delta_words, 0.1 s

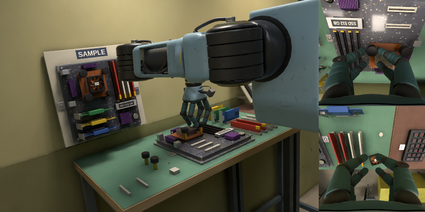R 405 224 1027, 0 100 0, 82 0 57, 16, tips 19 -16 131, 19 16 131, -19 16 131, -19 -17 131. L 106 277 907, 0 100 0, -81 0 -59, 23, tips 19 20 131, 19 -20 131, -19 -20 131, -19 20 131. Base. Camera 350, -2 22 98, 99 11 0

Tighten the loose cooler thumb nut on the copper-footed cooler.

R right 0t500500500i500501500m500500500r500501500 L right 1 away 1 cw 3 close 16t500499500i500505500m500505500r500495500 B500500500
